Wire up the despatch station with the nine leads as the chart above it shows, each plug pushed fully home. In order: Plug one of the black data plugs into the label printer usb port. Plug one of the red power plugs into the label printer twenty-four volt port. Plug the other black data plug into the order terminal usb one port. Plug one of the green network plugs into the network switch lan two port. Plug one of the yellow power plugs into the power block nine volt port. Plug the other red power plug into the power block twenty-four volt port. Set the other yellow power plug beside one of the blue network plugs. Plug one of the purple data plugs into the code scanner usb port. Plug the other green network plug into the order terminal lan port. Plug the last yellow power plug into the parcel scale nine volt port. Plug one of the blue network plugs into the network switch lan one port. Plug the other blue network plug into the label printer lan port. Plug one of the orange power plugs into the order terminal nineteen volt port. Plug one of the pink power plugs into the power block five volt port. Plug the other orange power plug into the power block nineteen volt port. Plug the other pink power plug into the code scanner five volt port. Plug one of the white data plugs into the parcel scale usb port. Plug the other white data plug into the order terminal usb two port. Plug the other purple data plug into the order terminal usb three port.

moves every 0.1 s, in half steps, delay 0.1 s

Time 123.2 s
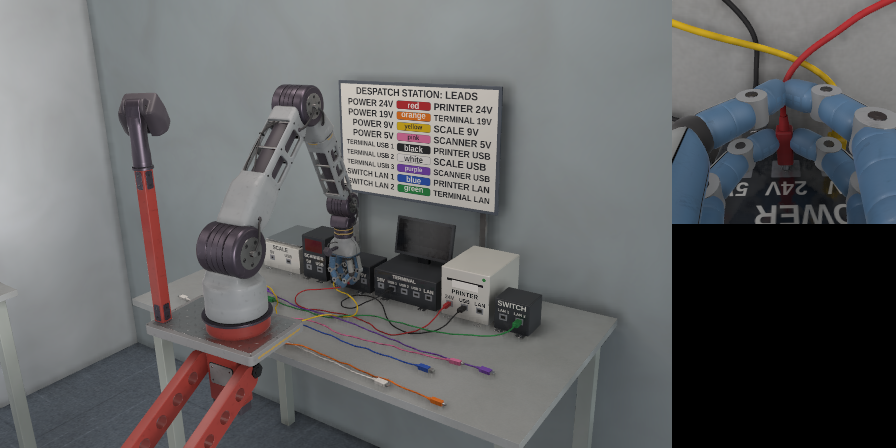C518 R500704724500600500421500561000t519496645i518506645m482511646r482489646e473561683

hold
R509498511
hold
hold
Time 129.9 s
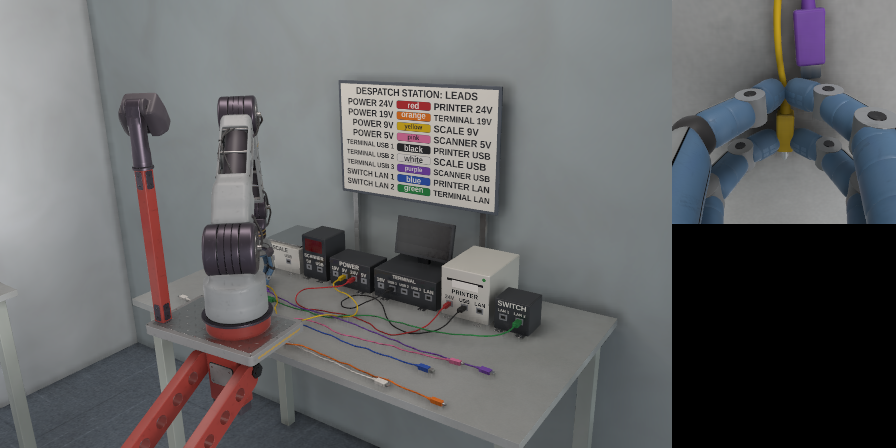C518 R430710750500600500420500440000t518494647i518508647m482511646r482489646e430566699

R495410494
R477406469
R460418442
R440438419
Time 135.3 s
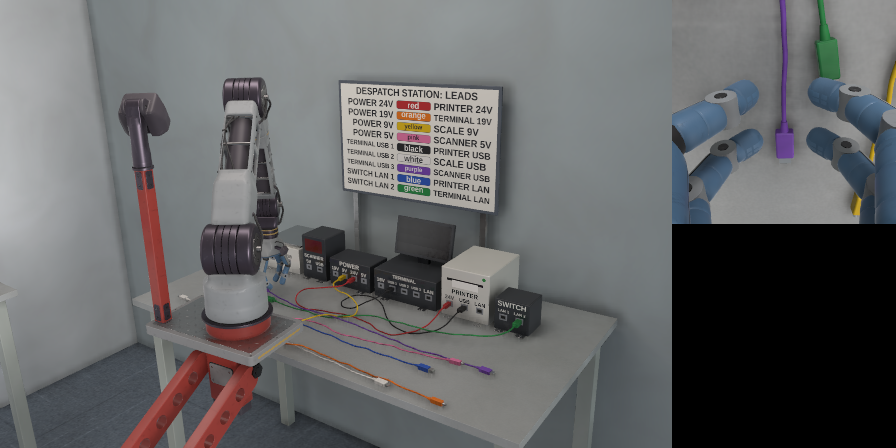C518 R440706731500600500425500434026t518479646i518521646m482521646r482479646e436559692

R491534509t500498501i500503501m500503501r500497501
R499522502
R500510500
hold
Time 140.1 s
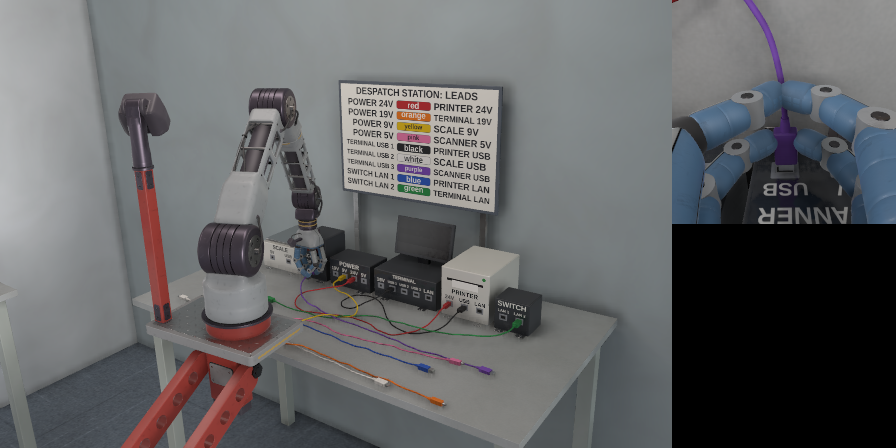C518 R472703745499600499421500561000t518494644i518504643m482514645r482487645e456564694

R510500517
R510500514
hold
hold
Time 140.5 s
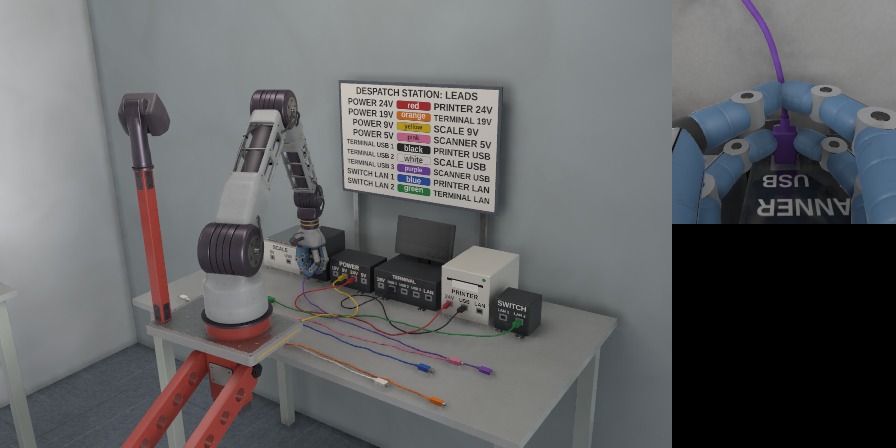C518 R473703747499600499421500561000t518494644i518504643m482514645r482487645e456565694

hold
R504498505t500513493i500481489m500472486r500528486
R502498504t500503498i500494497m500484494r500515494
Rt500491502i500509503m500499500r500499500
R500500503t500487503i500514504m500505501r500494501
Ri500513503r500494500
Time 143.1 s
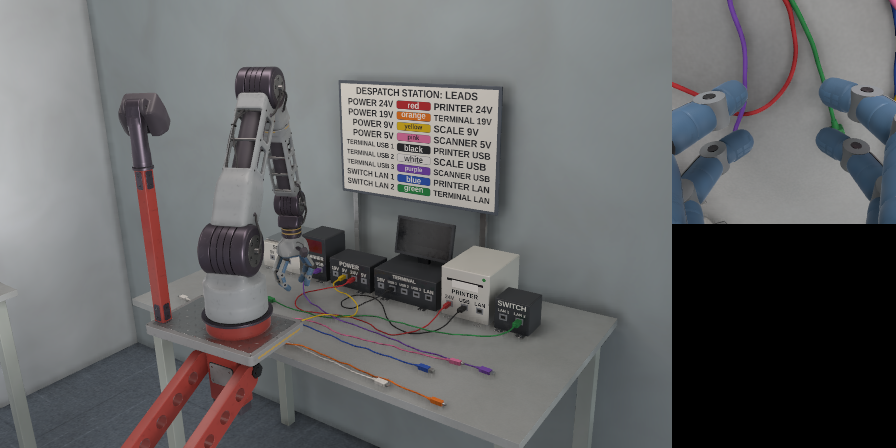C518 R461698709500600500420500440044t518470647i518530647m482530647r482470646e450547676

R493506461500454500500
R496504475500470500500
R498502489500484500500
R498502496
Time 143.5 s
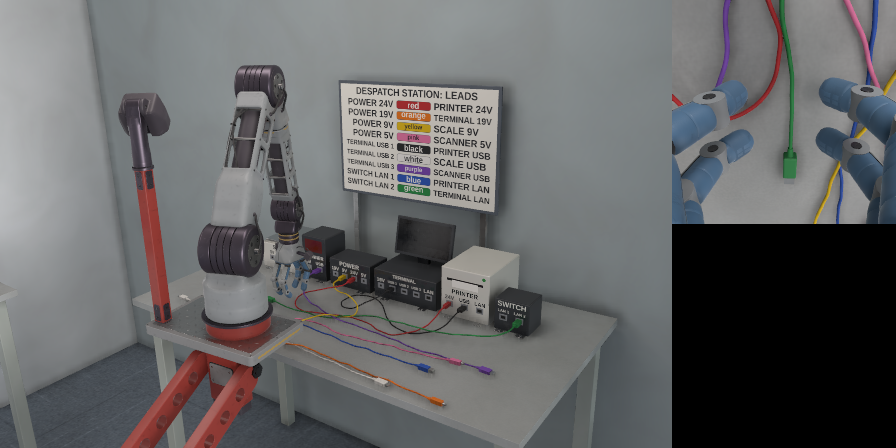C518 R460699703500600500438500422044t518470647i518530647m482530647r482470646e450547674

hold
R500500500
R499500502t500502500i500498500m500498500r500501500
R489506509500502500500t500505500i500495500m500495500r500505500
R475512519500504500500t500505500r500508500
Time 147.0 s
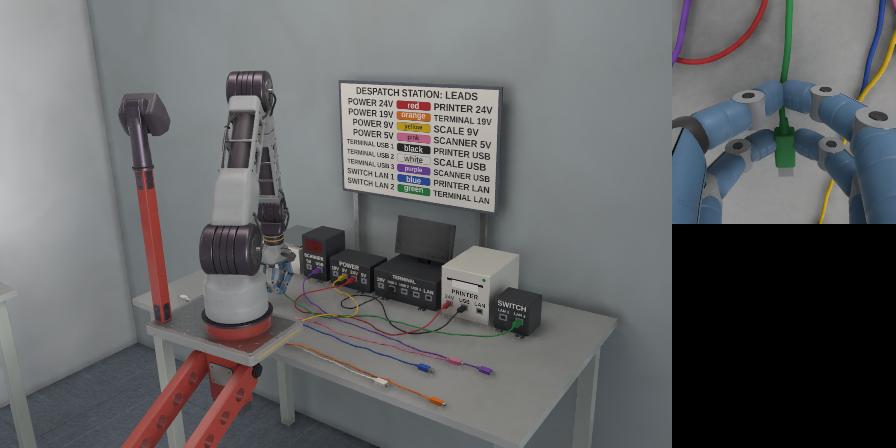C518 R450699711500600501428500431000t518495644i518505644m482512646r482488646e445547676

R625488451497552500500
R626494449498554499500m500470484
R629494449501556498500
R629494449501554498500
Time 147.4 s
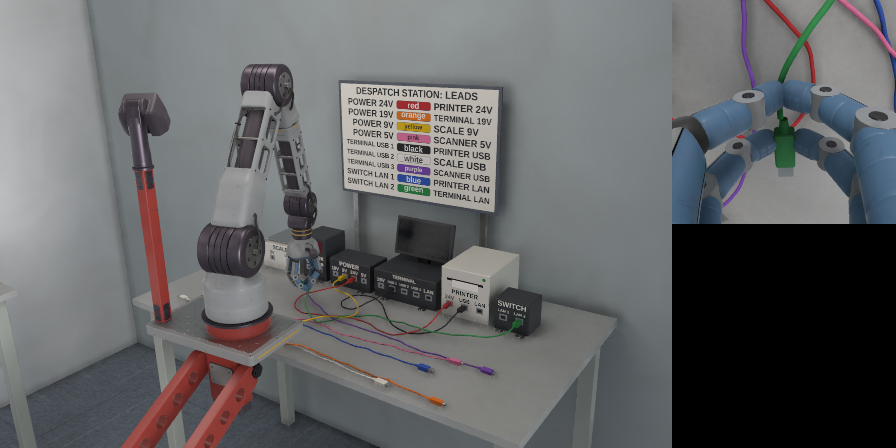C518 R476696701499600500407499463000t518495644i518505644m482512646r482488646e461546668

R629494449498554499500
R629494449498554499500r500530484
R629494449498556499500i500476486
R629494449498556499500
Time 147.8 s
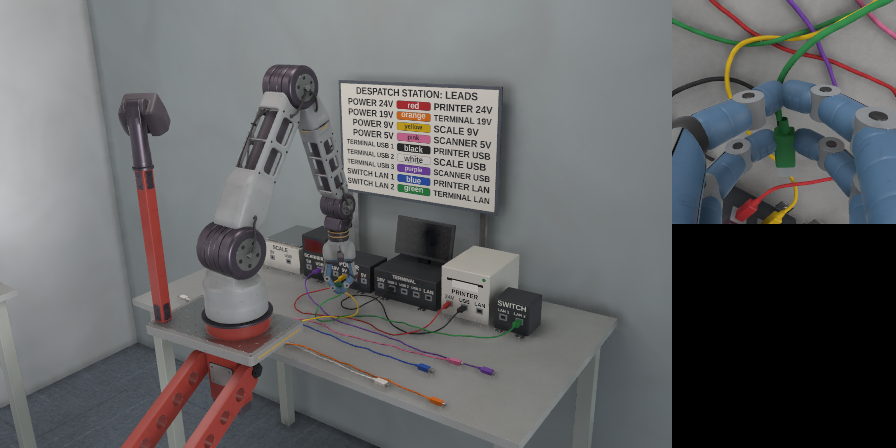C518 R503694690499600501400499502000t518495644i518505644m482512646r482488646e476547659

R629496449498554499500
R629494449500554497500t500515492
R627498452500554497500
R619504459498550499500i500477486m500471485
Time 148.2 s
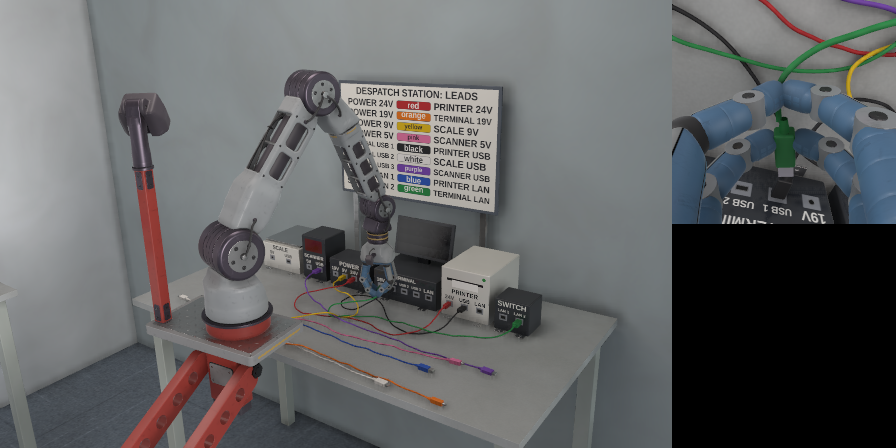C518 R530693679499600501409499541000t518495644i518505644m482512646r482488646e489551651

R598528483498536499500
R569550507498520499500r500529485
R539554520498508499500t500514492i500478487m500472485
R522540518500502497500r500528485
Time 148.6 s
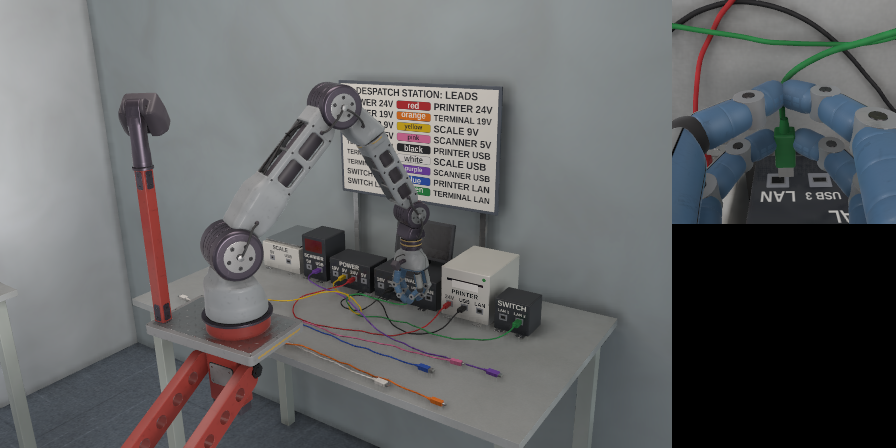C518 R548700676499600500421499561000t518495644i518505644m482512646r482488646e501561653

R509522511m500472486r500528486
Ri500479488
R499500502
Rt500514493m500473486
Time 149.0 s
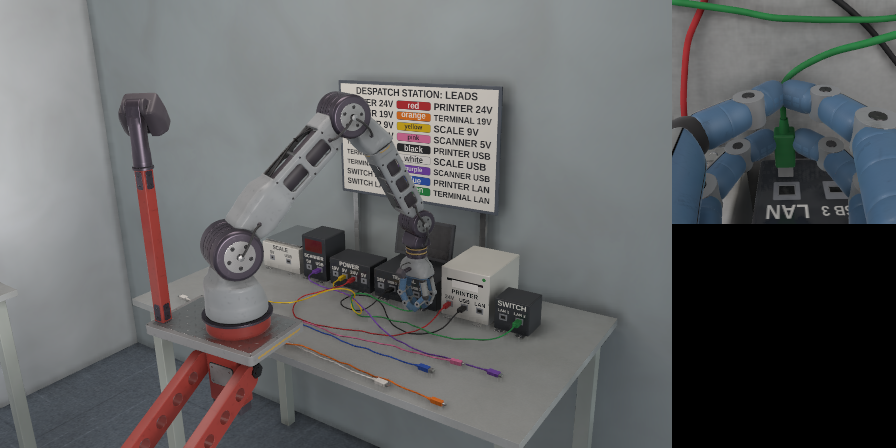C518 R550704678500600500421500561000t518495644i518505644m482512646r482487646e502563654

Rt500513493r500527486
Ri500480488
Ri500480489m500474487r500526487
R502500501t500512494i500481490m500475488
R505498506
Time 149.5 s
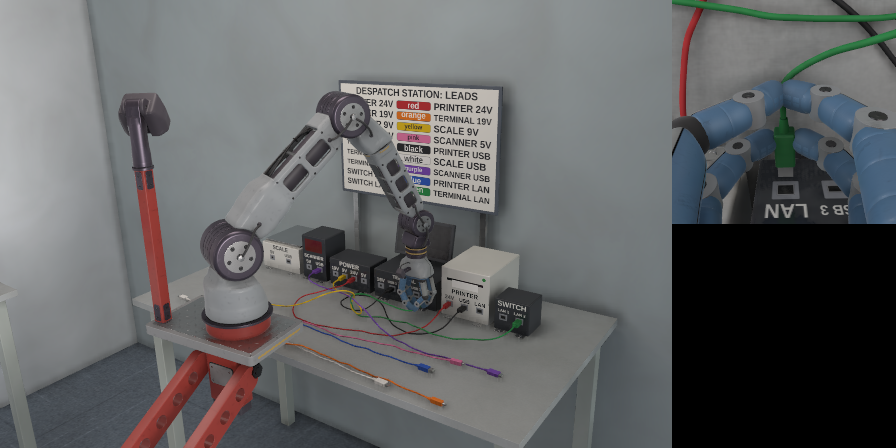C518 R550704678500600500421500561000t518495645i518505644m482512646r482487646e502563655

R509498511r500525488
R511498515i500482490m500476488
R512498514502500501500t500511494r500524488
R511500512i500483491m500477489r500524489
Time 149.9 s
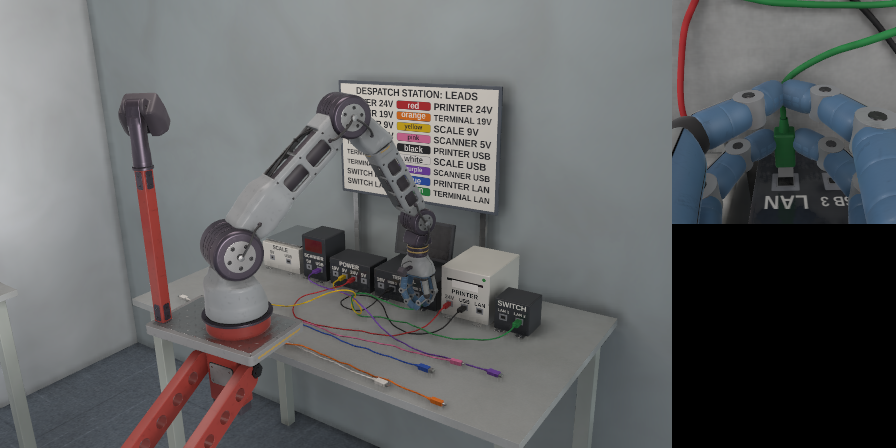C518 R552704681500600500421500561000t518495645i518505645m482512646r482487646e503564656

R511500512
R510500514t500511495r500523489
R512498514
R512500514t500510495i500484491
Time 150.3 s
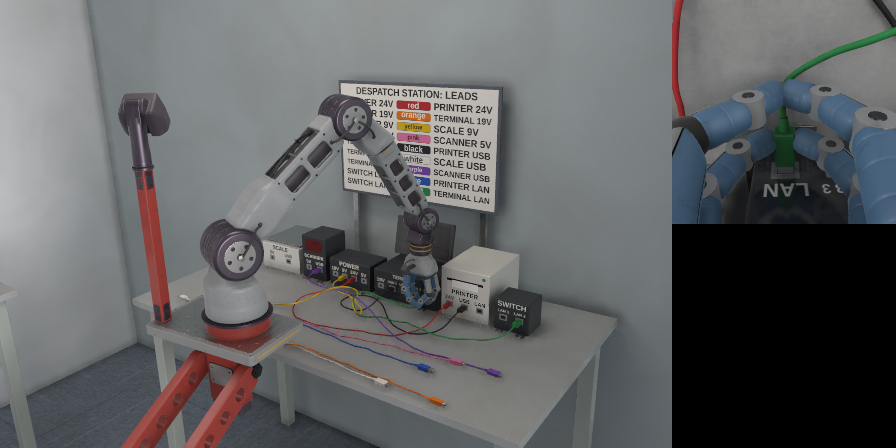C518 R553704683499600500421499561000t518494645i518505645m482512646r482487647e504566657

R511500515i500484492m500478490r500523490
R511500512i500485493m500479491r500521491
Rt500496502i500505502m500497500r500503500
Ri500506502m500496500r500504500
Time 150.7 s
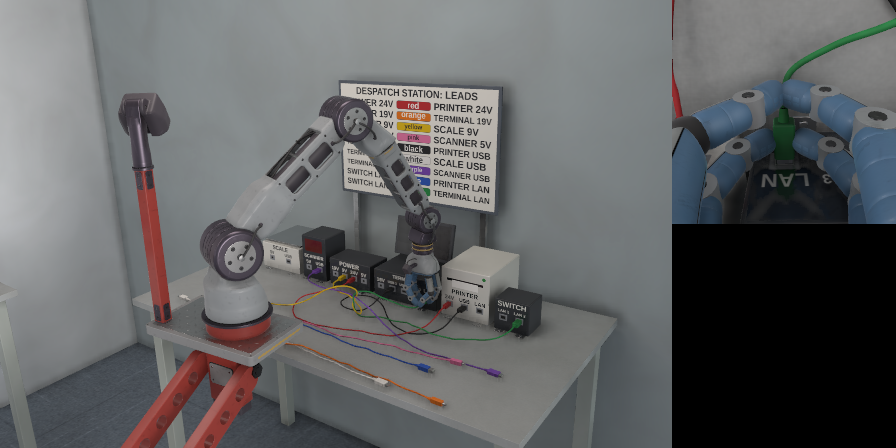C518 R555704684499600500421499561000t518494645i518505645m482513647r482487647e504566657

Ri500506502
R502500504i500503501m500493498r500506498
R504500505i500500501m500492498r500507498
R505500506i500499500m500491498
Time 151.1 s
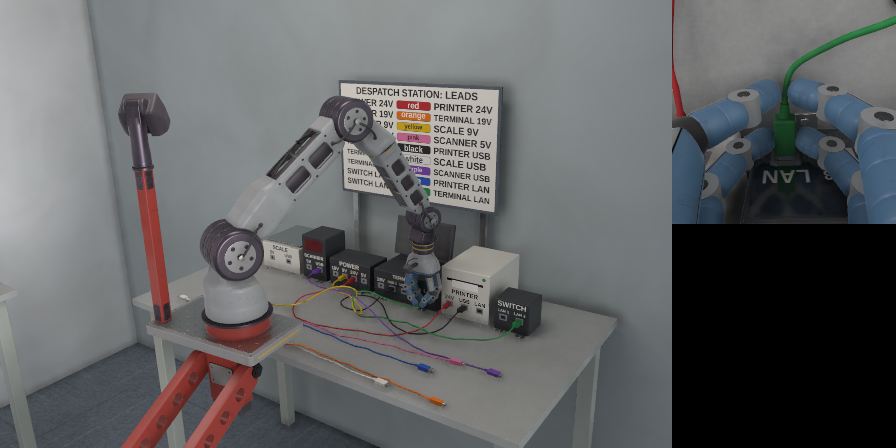C518 R555704685499600501421499561004t518491647i518511647m482514648r482487648e504567657

R507500507r500508498
R508500510m500490497r500509497
Rm500489496
Rm500488495r500510496
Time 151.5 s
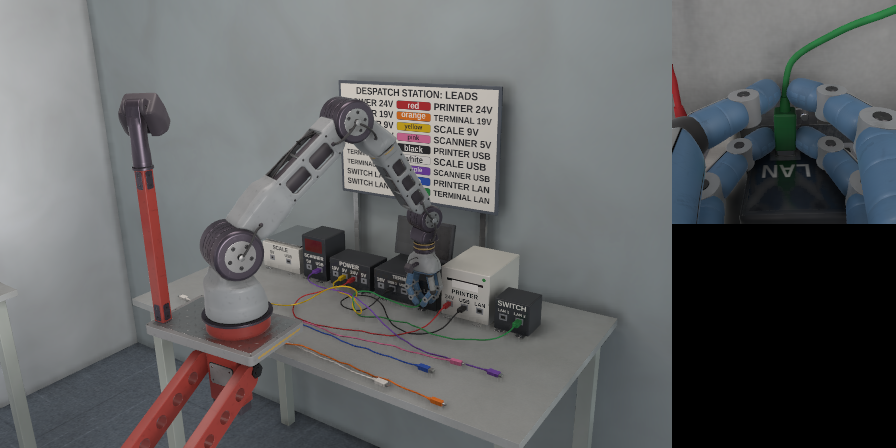C518 R556704686499600500421499561003t518491647i518510647m482514649r482487648e504567658

Rm500488495
Rm500487495r500511496
Rm500487494r500512495
Rm500486494
R500500500500500500500m500486494r500513495
Rm500485493r500514494
Rm500484493
R502500501m500484493r500515494
Rm500483492r500515493
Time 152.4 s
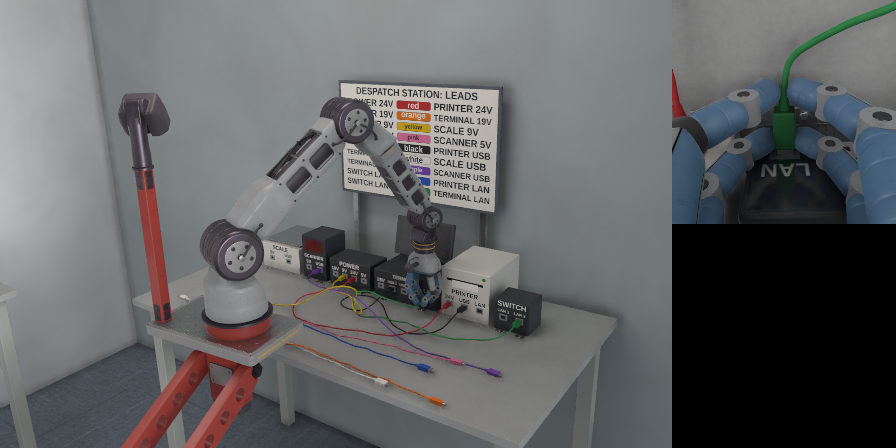C518 R556704686499600500421499561003t518491647i518510647m482513648r482487648e504567658

Rt500497500i500503500m500486492r500512493
Rt500493500i500506500m500490493r500509494
Rt500492500i500508500m500493493r500506494
Rm500493494r500505495
Ri500503500m500494495r500504496
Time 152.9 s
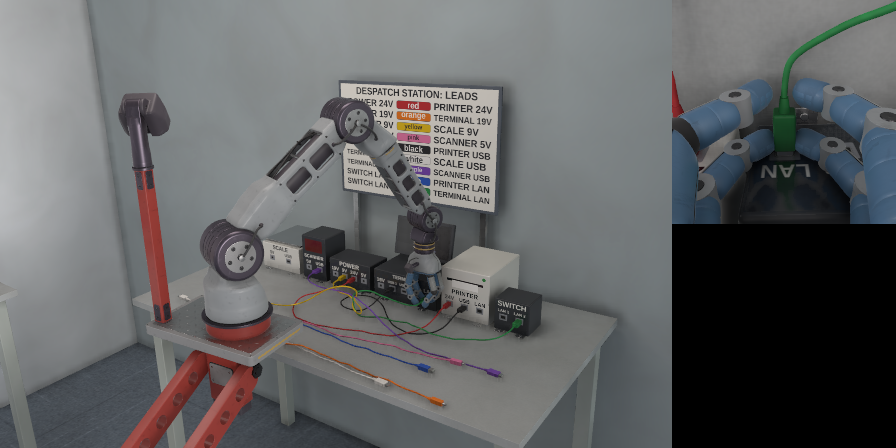C518 R556704686499600500421499561015t518484647i518515647m482514645r482487645e504568658

Rm500495497
Rr500503499
R502498501m500496499r500502500
Rm500497499
R502498501m500497500r500501501
Rm500498500r500500501
hold
Rm500499501r500499501
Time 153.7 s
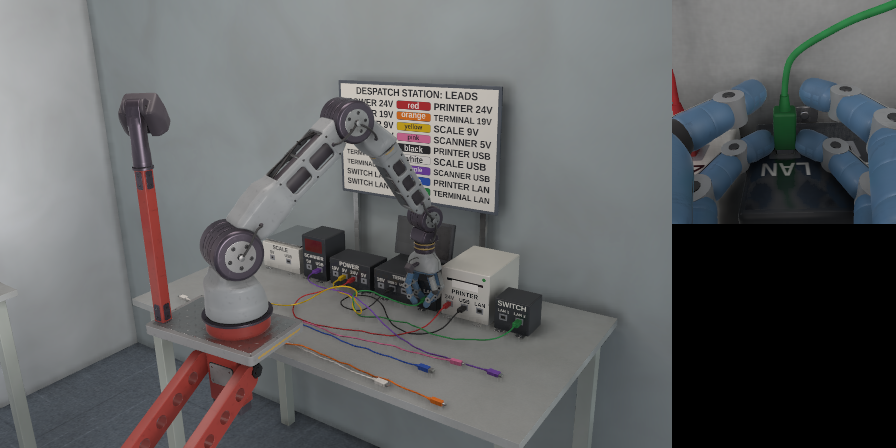C518 R556704686499600501421499561020t518482647i518518647m482515645r482485645e504567658

Rm500500501
R500500500r500498501
R498500499m500500501
Rm500501501
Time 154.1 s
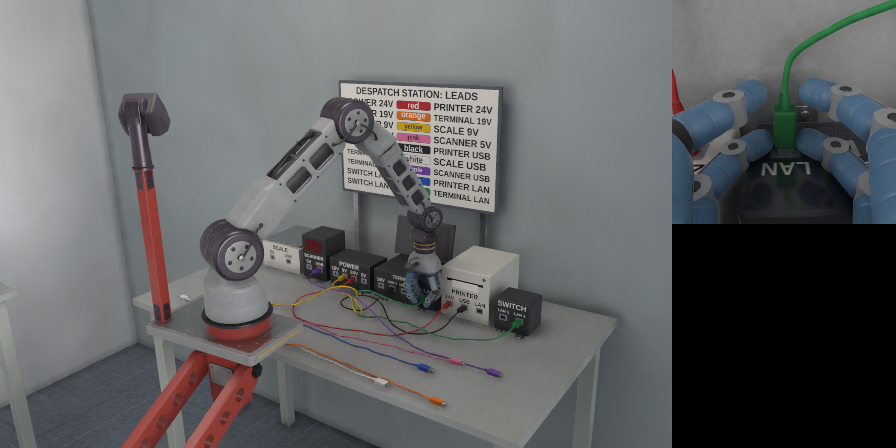C518 R556704686499600501421499561020t518482647i518518647m482515646r482484646e504567658

Rm500501500r500498500
Rm500502500
hold
hold
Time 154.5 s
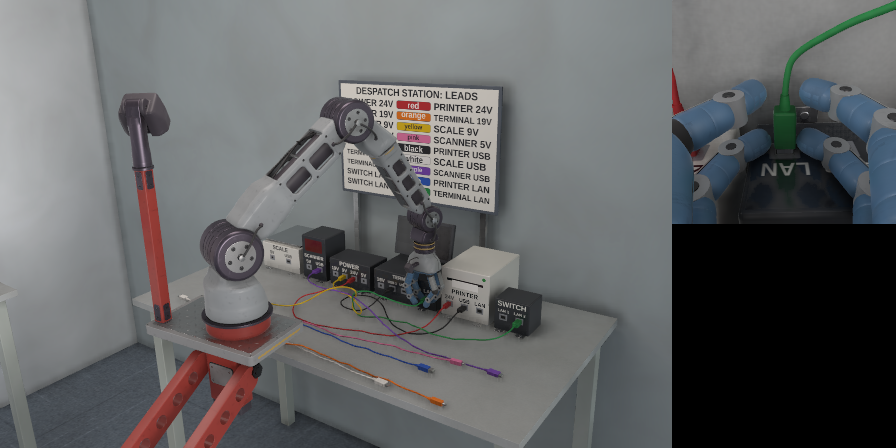C518 R556704686499600501421499561020t518482647i518518647m482517646r482482646e504567658

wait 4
R493500493
R488500486
R485498482498500499500
R487498484
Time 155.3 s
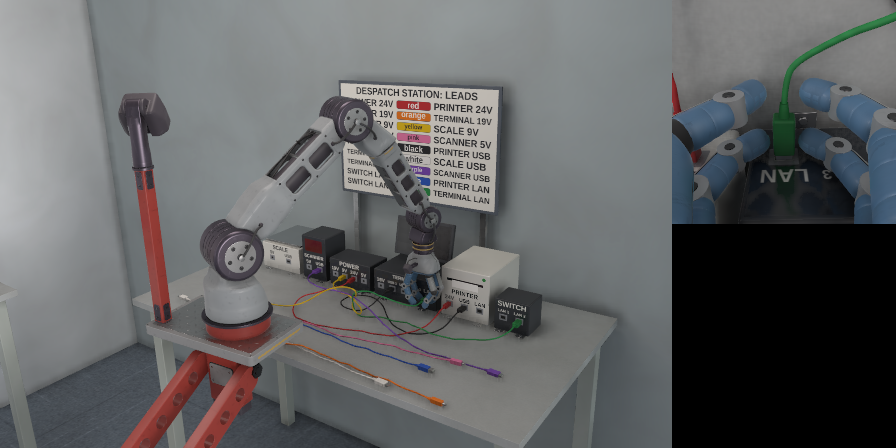C518 R554704684499600500421499561020t518482647i518518647m482518646r482482646e503566657

hold
R498500496
hold
R500500500
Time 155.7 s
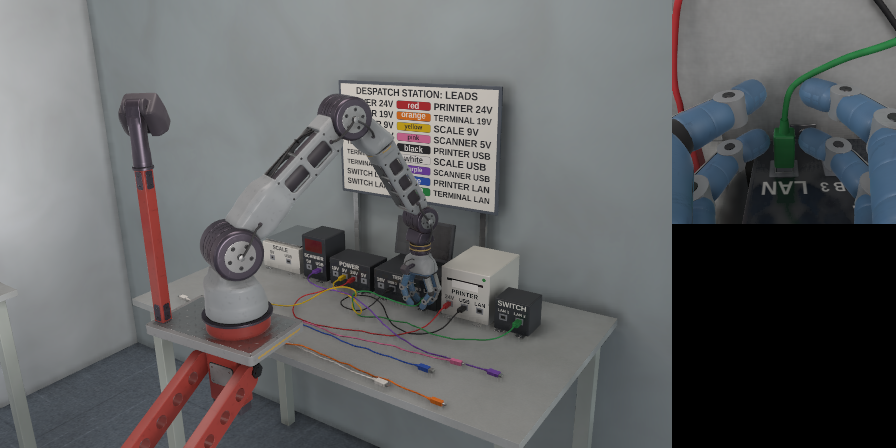C518 R553704682500600500421500561020t518482647i518518647m482518646r482482646e503565657

Rt500503500i500498500m500499500r500501500
Rt500506500i500494500m500495500r500505500
Rt500506500
Rt500506500i500494500m500495500r500505500
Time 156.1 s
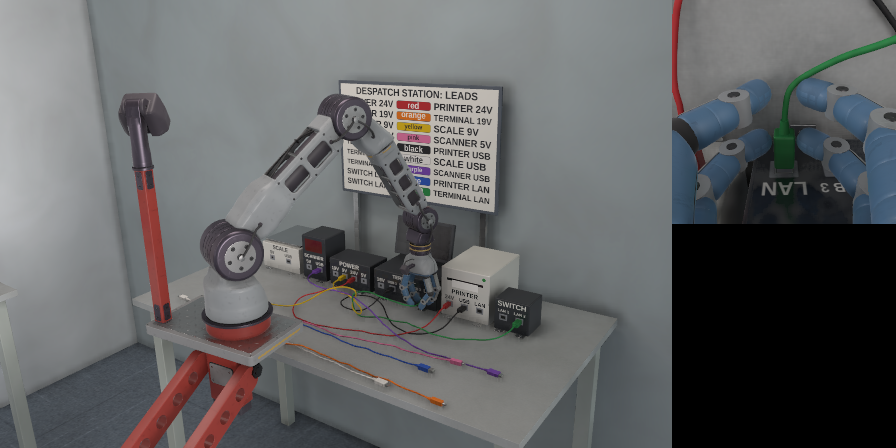C518 R553704683500600500421500561011t518487647i518514647m482515647r482485647e503565657

Rt500506500i500494500m500499500r500501500
Rt500506500i500494500m500500499r500500499
Rt500506500i500493500r500500499
Rt500506500i500492499
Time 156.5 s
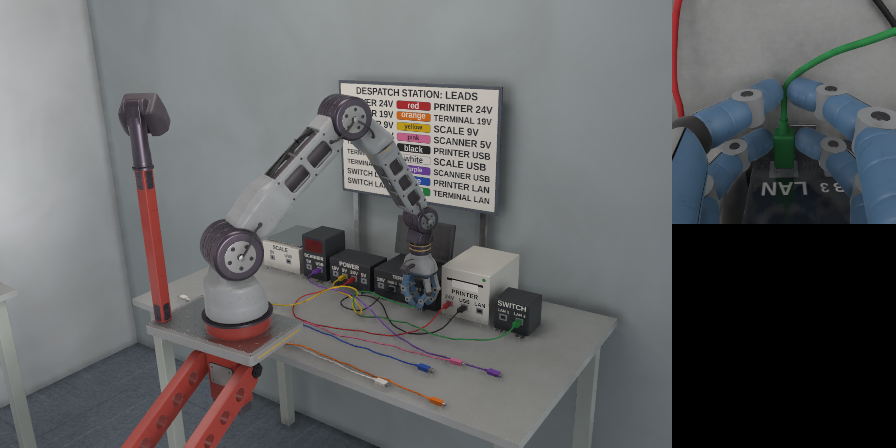C518 R553704683500600500421500561001t518493648i518510648m482515646r482485646e503565657

Rt500507499i500491498
Rt500510495i500485493m500490497r500510497
Rt500525485i500465478m500470485r500530485
Rt500536473i500451459m500455468r500544469
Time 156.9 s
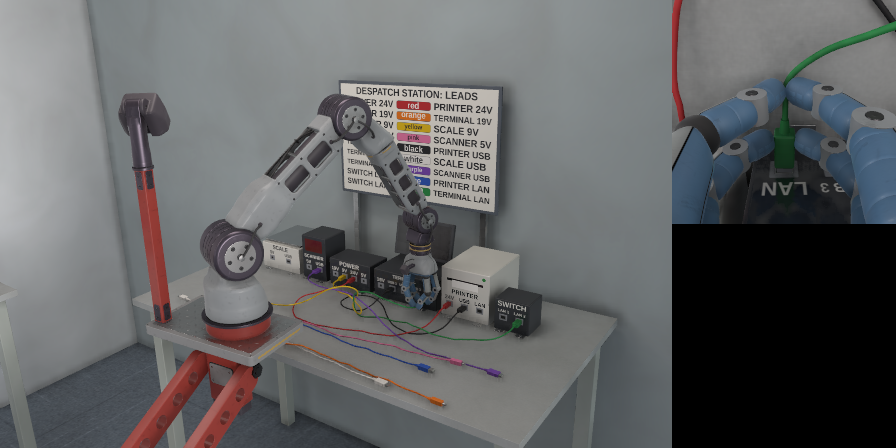C518 R553704683500600500421500561000t518495648i518508648m482513646r482487646e503565657

Rt500539470i500448453m500453463r500547463
Rt500536472i500453457r500546464
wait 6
R503500502
R504500505
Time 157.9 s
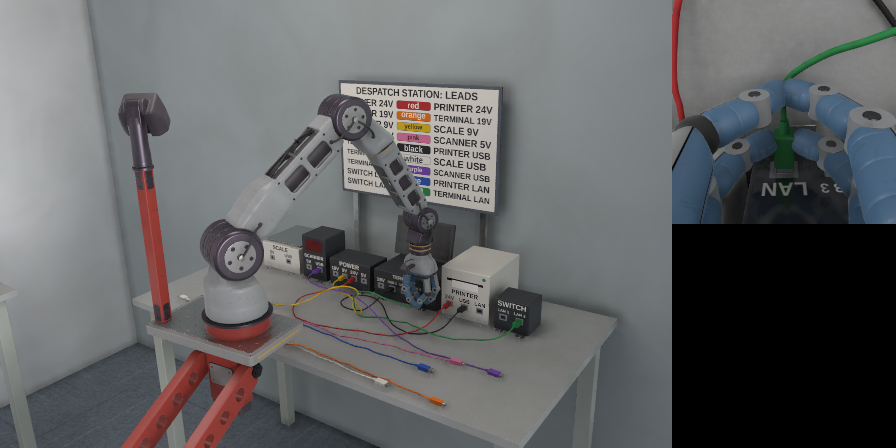C518 R553704683500600500421500561000t518497647i518505647m482512645r482488645e503565657

R506500509
R509500511
R511500512501500498500
R512498514
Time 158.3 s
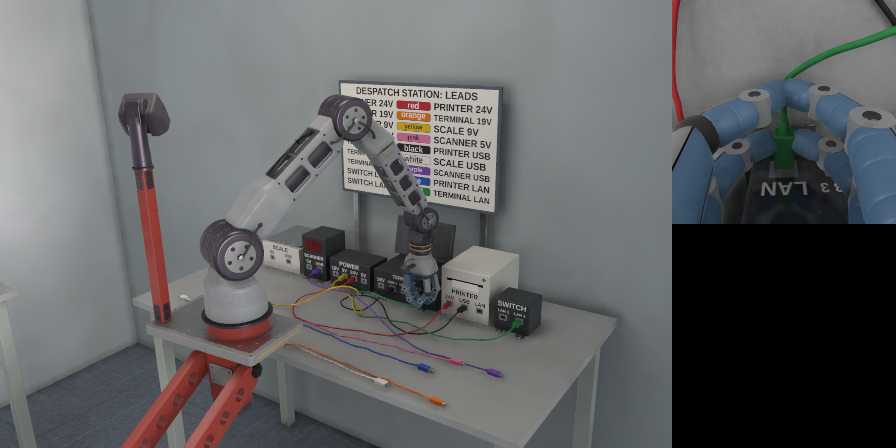C518 R553704683499600499421500561000t518497647i518505647m482512645r482488645e503566657

hold
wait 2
R505498506t500535473i500453459m500455466r500545466
R504498505t500522484i500467476m500467480r500533480
R502500504t500500496i500494494m500490496r500510496
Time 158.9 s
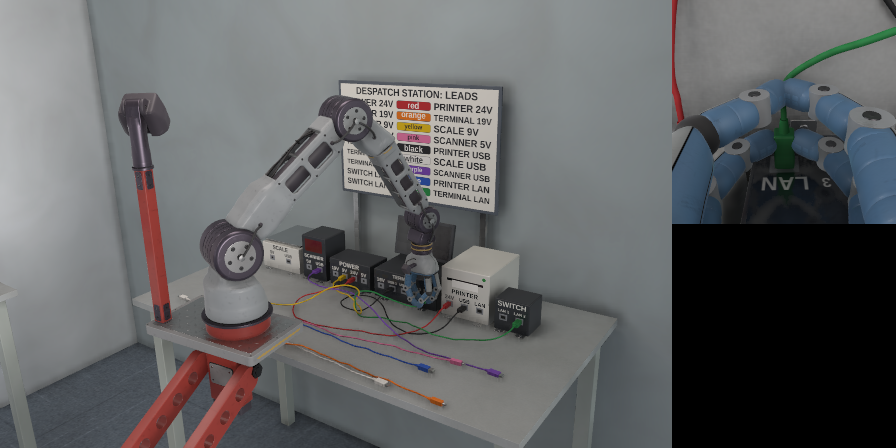C518 R554704684499600499421500561000t518496647i518505647m482512645r482488645e503566657

Rt500487500i500512500m500505501r500495501
Rt500486501i500515501m500507501r500494501
R502500501i500516502m500507501r500495501
R498500499t500496500i500506500m500504500
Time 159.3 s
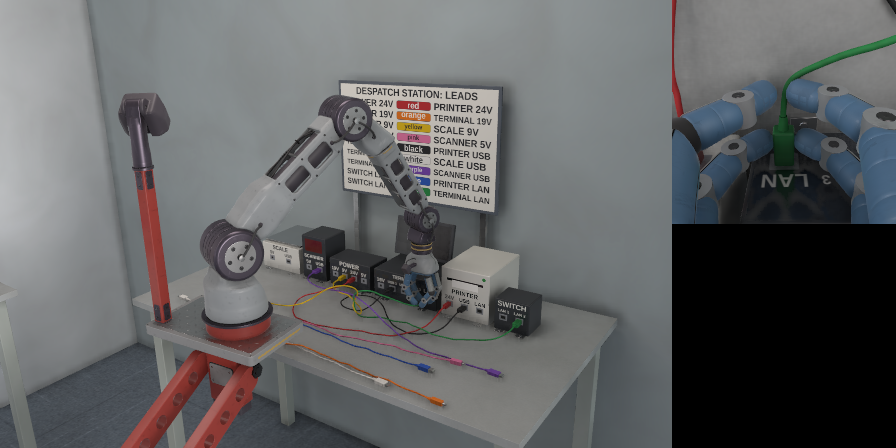C518 R554704684500600500421500561012t518485646i518513646m482515646r482484646e503566657

Rm500501500r500499500
Rt500501500i500498500m500499500r500501500
R498498499t500498500i500501501m500502500r500498500
R498484496t500494500i500505500m500506500r500494500
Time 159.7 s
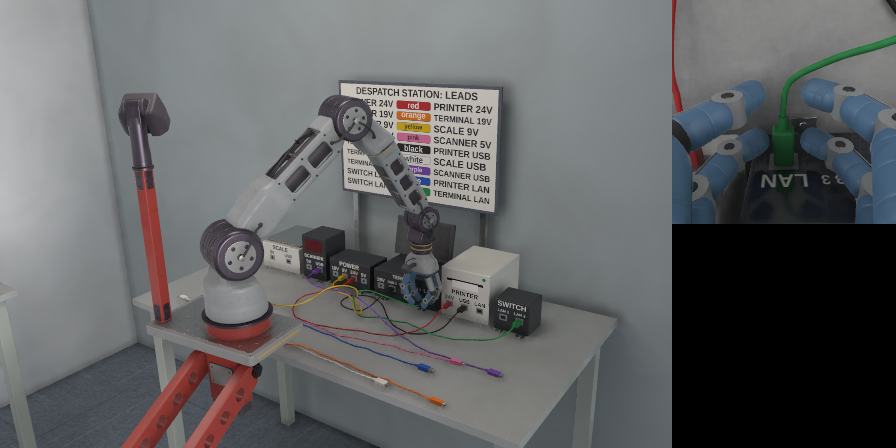C518 R554704684500600500421500561021t518482646i518519646m482519647r482481647e503566657

R491468491t500491500i500509500m500509500r500491500
R472452473500498500500t500491500i500509500m500509500r500491500
R446446462500492500500
R412460482500476500500
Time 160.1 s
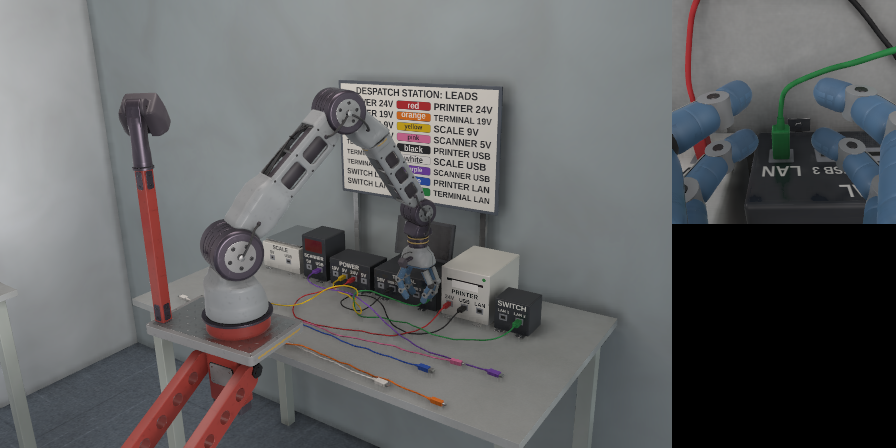C518 R550696680500600500420500560040t518472646i518528647m482528647r482472647e499561655

R388484517500462500500i500502500
R378498539499454502500
R377498543499450502500
R379500544500450500500
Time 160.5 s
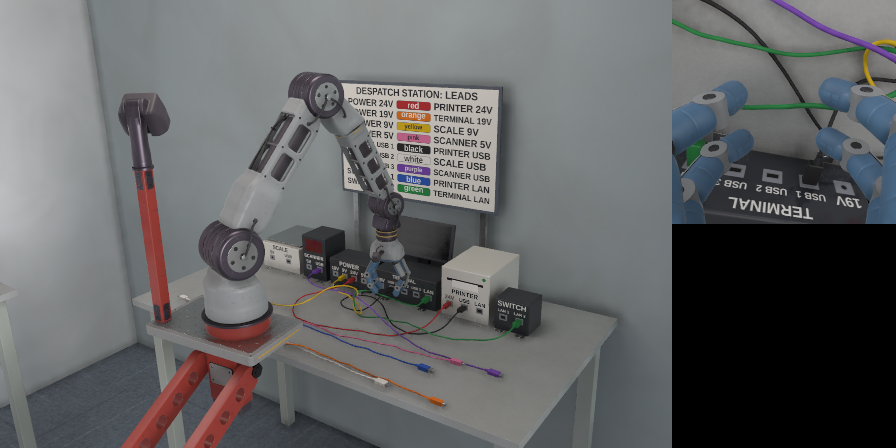C518 R524693685500600500405500531044t518470646i518530647m482530647r482470647e483549656

R377500543500450500500
R377500543500450503500
R376500545500450503500
R377500543500452503500
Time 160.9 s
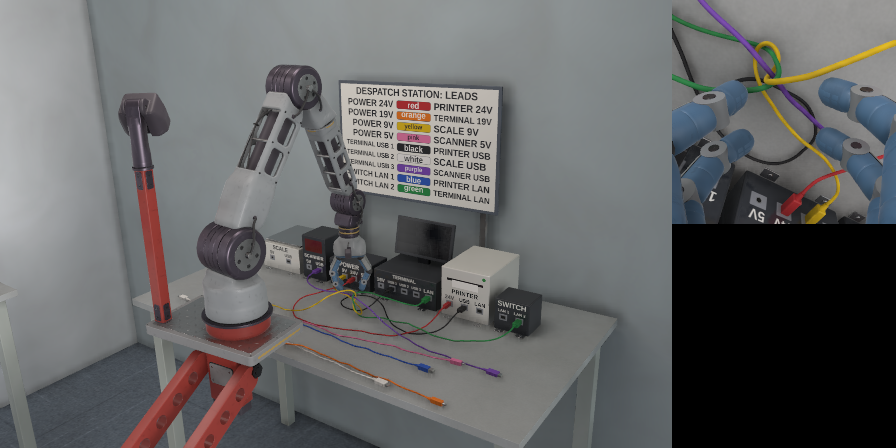C518 R501692693500600500400500500044t518470646i518530647m482530647r482470647e473546661

R377500543500452500500
R379500544502450501500
R377502546500450503500
R376500545500452503500
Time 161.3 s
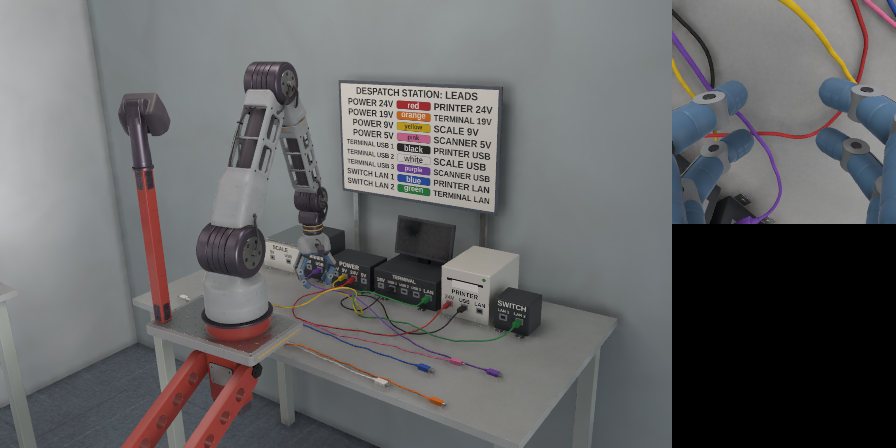C518 R472693704501600500408501460044t518470646i518530647m482530647r482470647e455544668

R377500546500452503500
R380506545500454503500
R383516545502460501500
R388524541502468501500
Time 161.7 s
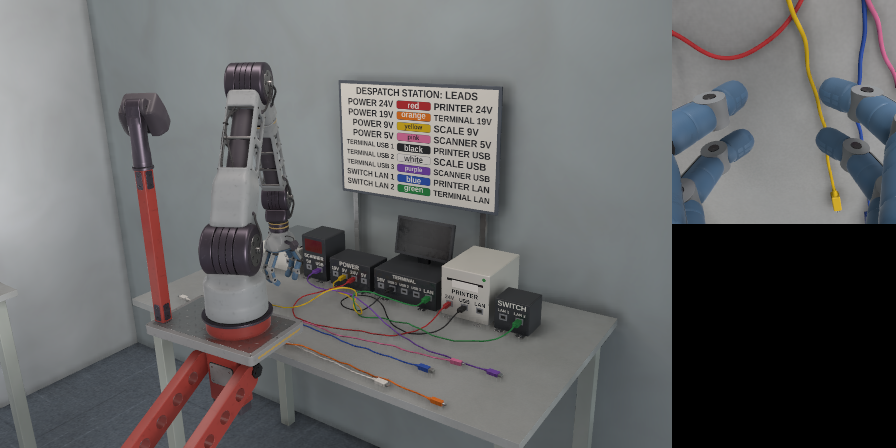C518 R446694713501600500427501432044t518470646i518530647m482530647r482470647e440545675

R399530536500476503500
R426526529500484503500
R453520518499490502500
R479510509
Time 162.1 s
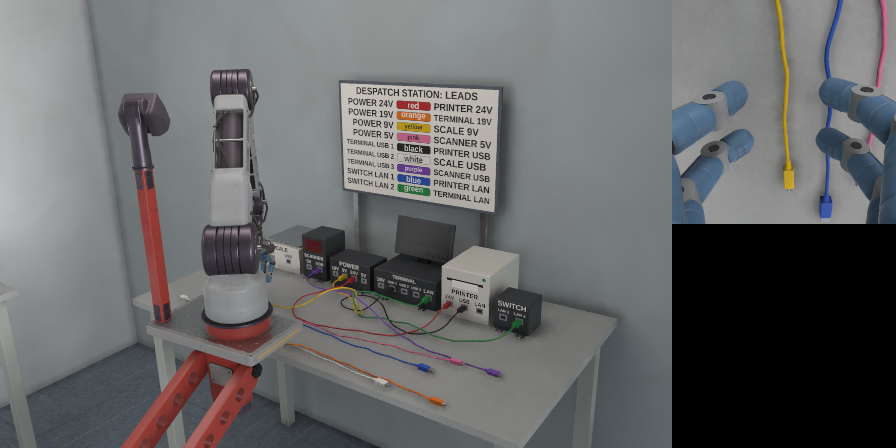C518 R430699719500600500436500423044t518470646i518530647m482530647r482470647e430550682

hold
hold
hold
R488504511t500501500i500498500m500498500r500502500
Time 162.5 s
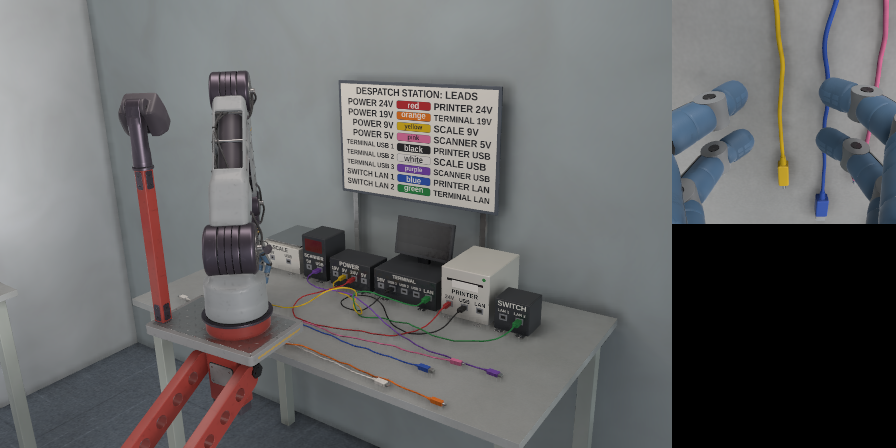C518 R429700720500600499437500423044t518470646i518530647m482530647r482470647e430550682

R473512525503500500500t500505500i500495500m500495500r500506500
R450520543t500508500i500492500m500491500r500509500
R436528556t500507500i500495500m500495500r500506500
R443538550t500505500i500495500m500495500r500506500
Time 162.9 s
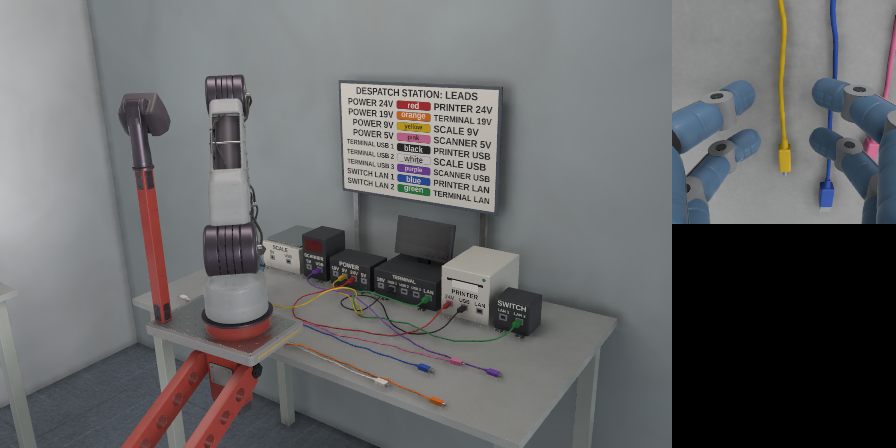C518 R420704728500600500437501423030t518477646i518524647m482523647r482478647e424555688

R463544532t500504500i500495500m500496500
R481540516t500504499i500493498m500492498r500508498
R494532505t500515494i500478491m500477491r500523490
R499518502t501500500i500499500m500499500r500501500
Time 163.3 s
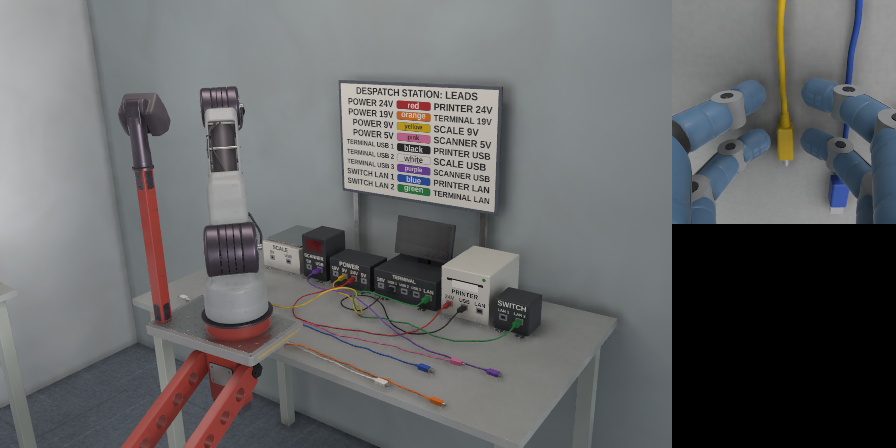C518 R414712733500600500437500423011t518486645i518513644m482513644r482488644e420562695

Rt500496502i500506503m500506503r500493503
R501502498m500507503r500491503
Rm500506502
Rt500500501i500500501m500501501r500500501
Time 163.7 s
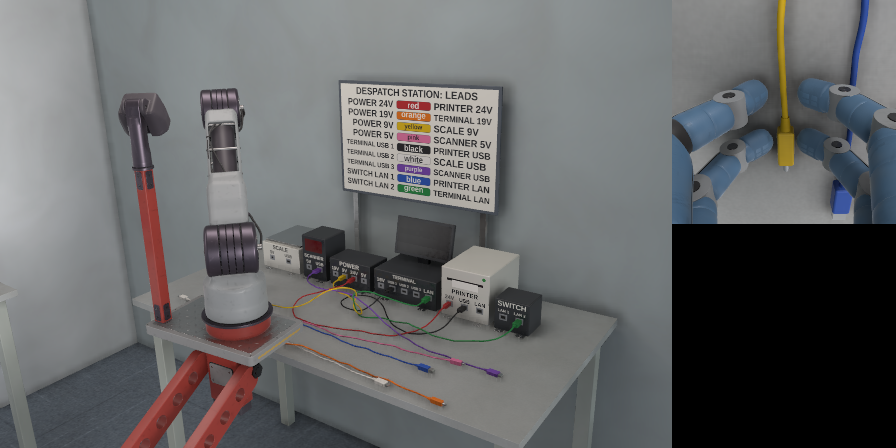C518 R414712733500600501437501423019t518482646i518517646m482517646r482482646e420563695

Rt500504501i500496501m500496501r500504501
R500504500t500505500r500504500
Rt500506500i500495500m500495500r500506500
Rt500506500i500494500m500494500r500506500
Rt500505500r500505500
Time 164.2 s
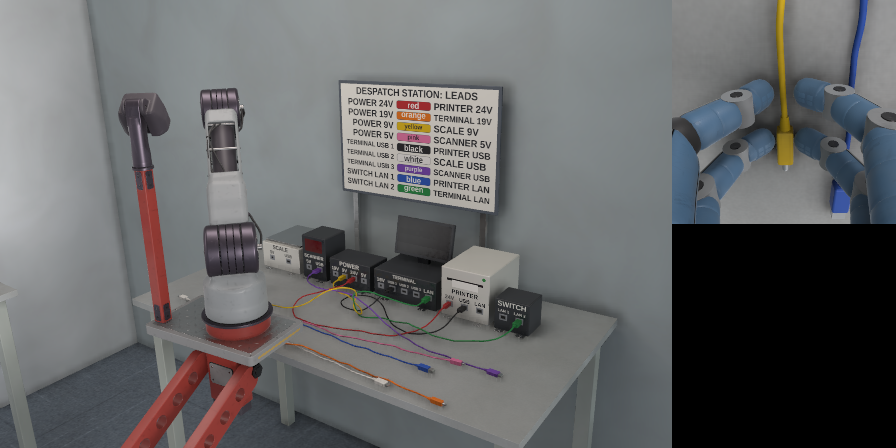C518 R414712733500600501437500423008t518488647i518513647m482513647r482487647e420563695

Rt500506500i500495500m500499500r500500499
Rt500506499i500494499m500500499r500500499
Rt500506499
Rt500507499i500493499
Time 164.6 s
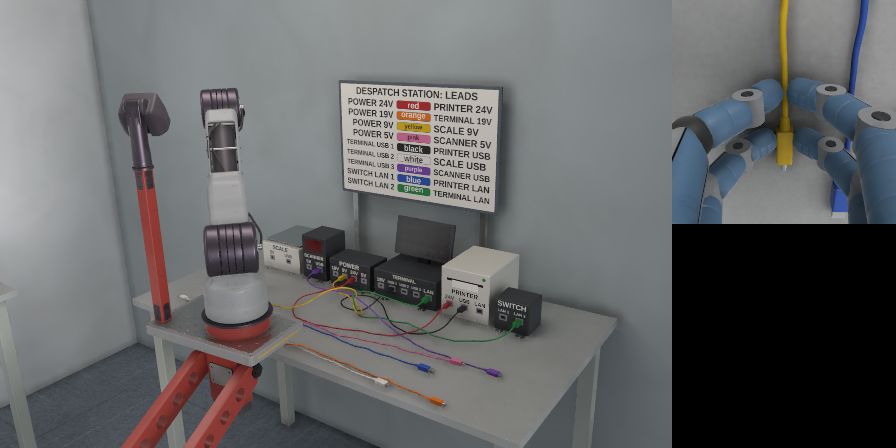C518 R414712733500600501437501423001t518493647i518510647m482513647r482487647e420563695

Rt500506497i500491496m500492497r500507497
Rt500515492i500479489m500479491r500520491
Rt500523486i500468481m500469484r500530484
Rt500525486i500466479m500468482r500531482
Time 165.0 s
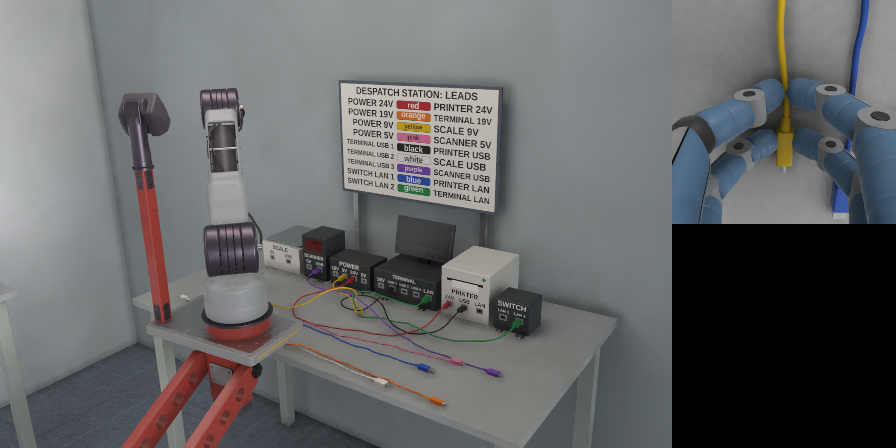C518 R414712733501600501437501422000t518494647i518509647m482511646r482489646e420563695

Rt500524486
hold
hold
R500488497
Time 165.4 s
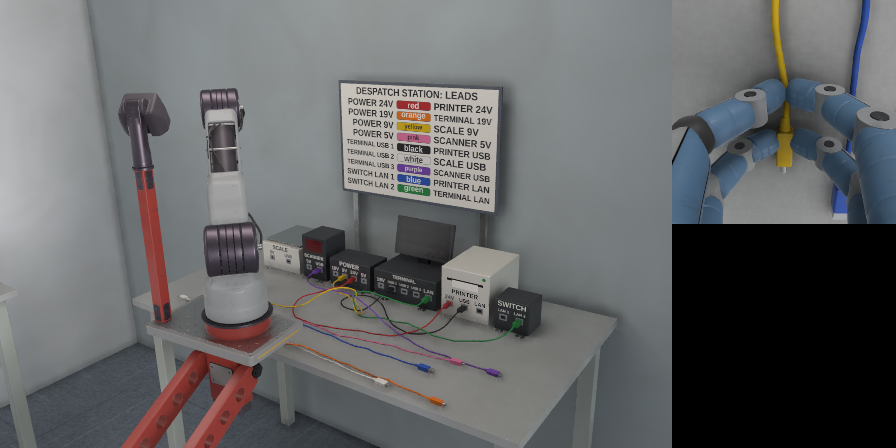C518 R414712733501600501437501422000t518494647i518509647m482511646r482489646e420563695

R501466498500502500500
R502436504502508501500
R504422515502518501500
R507438529500536500500
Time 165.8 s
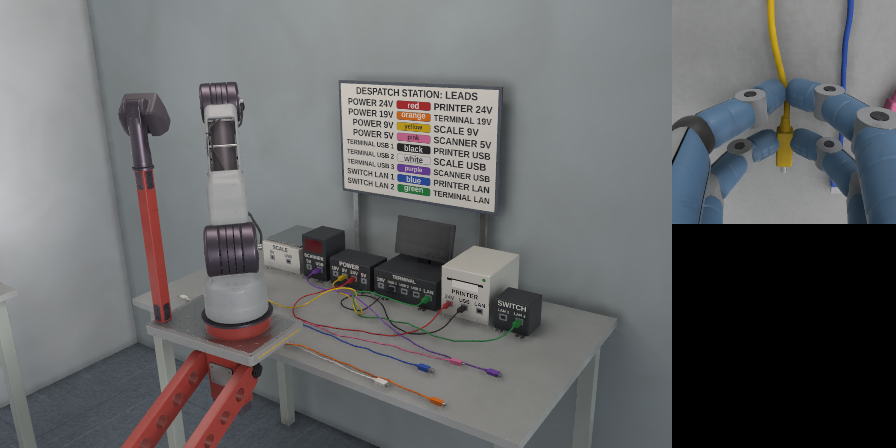C518 R415703733500600501434501425000t518494647i518508647m482511646r482489646e421558690

R509468543497552500500
R512486550499562502500
R510490551500564500500
R510492551500562500500
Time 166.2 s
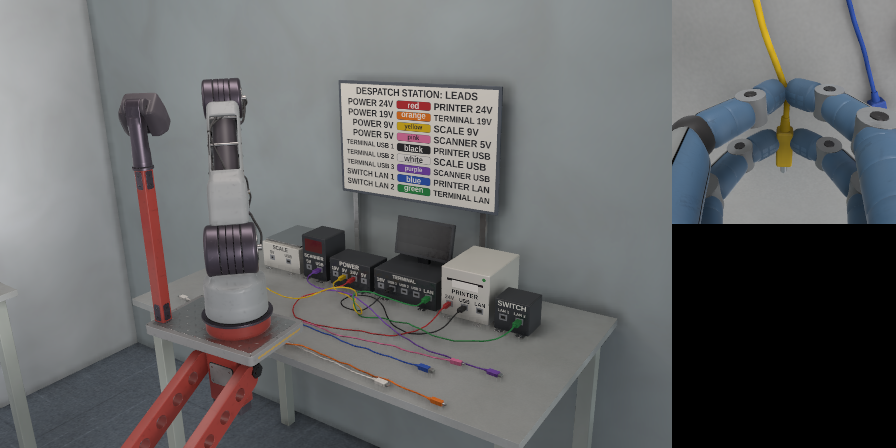C518 R417696744500600501408500461000t518494647i518508647m482511646r482489646e423556689

R510494551500562500500
R512494550501562498500i500467480
R510494551501562498500
R510492551500562500500
